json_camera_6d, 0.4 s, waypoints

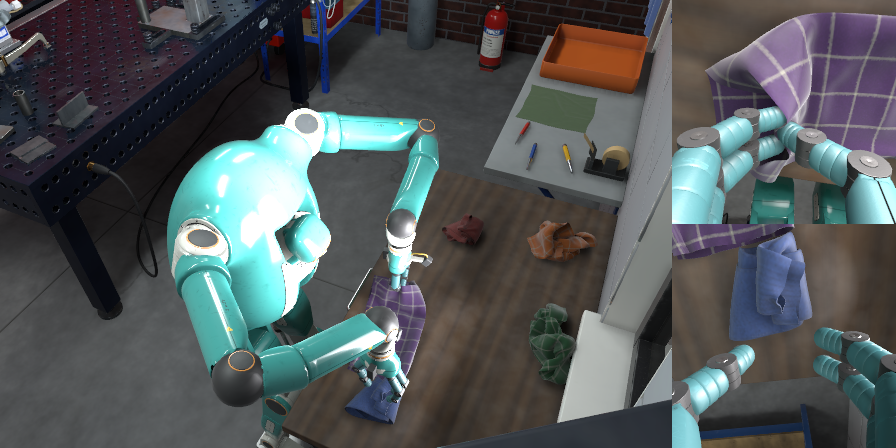R 98 364 1290, 5 72 69, 87 31 -39, 44, tips 0 -31 146, 12 30 147, -12 30 147. L 168 165 1566, 4 71 70, -31 68 -67, 0, tips 0 4 142, 12 -6 144, -12 -6 144. Base. Camera 2078, -4 -71 -70
{"right": {"position": [0.098, 0.364, 1.290], "rotation": [0.497, -0.621, 0.606, 0.866, 0.314, -0.388], "gripper": 0.044, "thumb": [0.000, -0.031, 0.146], "index": [0.012, 0.030, 0.147], "middle": [-0.012, 0.030, 0.147]}, "left": {"position": [0.168, 0.165, 1.566], "rotation": [0.951, 0.187, -0.247, -0.307, 0.677, -0.669], "gripper": 0.000, "thumb": [0.000, 0.004, 0.142], "index": [0.012, -0.006, 0.144], "middle": [-0.012, -0.006, 0.144]}, "base": [0.000, 0.000, 0.000]}

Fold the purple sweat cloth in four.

{"right": {"position": [0.098, 0.364, 1.290], "rotation": [0.492, -0.623, 0.608, 0.869, 0.310, -0.385], "gripper": 0.044, "thumb": [0.000, -0.031, 0.146], "index": [0.012, 0.030, 0.147], "middle": [-0.012, 0.030, 0.147]}, "left": {"position": [0.170, 0.168, 1.583], "rotation": [0.951, 0.188, -0.246, -0.307, 0.677, -0.669], "gripper": 0.000, "thumb": [0.000, -0.011, 0.133], "index": [0.012, 0.007, 0.138], "middle": [-0.012, 0.007, 0.138]}, "base": [0.000, 0.000, 0.000]}
